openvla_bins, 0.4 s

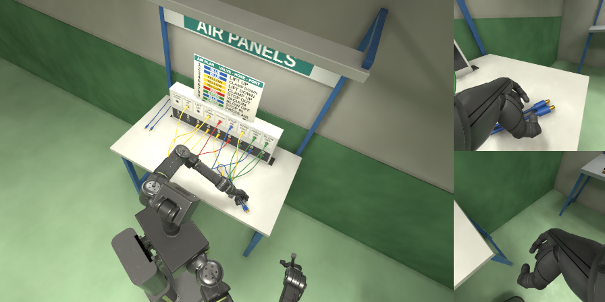R 269 508 1105, -40 0 91, 86 35 38, 14, tips 14 21 91, 14 58 91, 6 37 63, -8 34 56, -17 33 50. L 96 322 1479, 17 90 40, -88 32 -34, 14, tips 14 -21 91, 14 -58 92, 5 -36 63, -8 -34 55, -18 -33 50. Base. Camera 2212, 10 -58 -81

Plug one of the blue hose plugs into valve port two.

128 128 128 128 128 128 45 128 128 128 128 128 128 128 128 128 128 128 128 128 128 128 130 142 128 131 133 127 43 128 128 128 128 128 128 128 128 128 128 128 128 128 128 128 128 128 128
